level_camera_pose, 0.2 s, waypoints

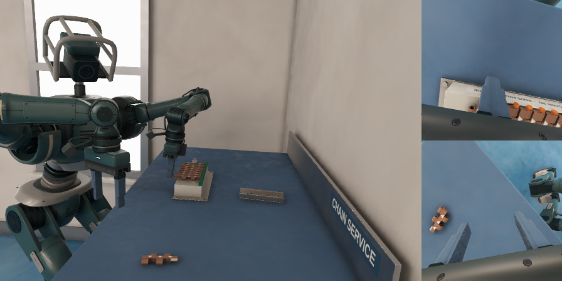R -230 327 754, 2 100 1, -82 1 57, 70. L -127 389 1129, -11 99 1, 7 0 100, 0. Base. Camera 446, 1 23 97, 100 -5 0
R442582439502600501418501557070 L468597532489599501507500600000 B500500500

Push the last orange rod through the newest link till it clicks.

L471597532498600500507500600000
